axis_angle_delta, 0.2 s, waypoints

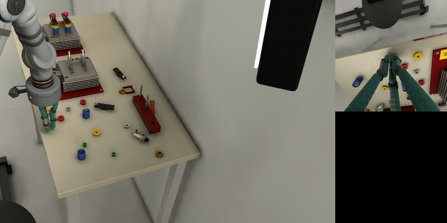R 327 22 876, 0 0 -100, -49 87 0, 10. Base. Camera 224 -830 1808, 40 59 -70, 89 -42 15

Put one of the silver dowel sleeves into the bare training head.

position: 0.5 0.8 2.2; rotation: 0.47 -0.67 0.57 0.1; gripper: 0.0
base: 0.0 0.0 -0.1
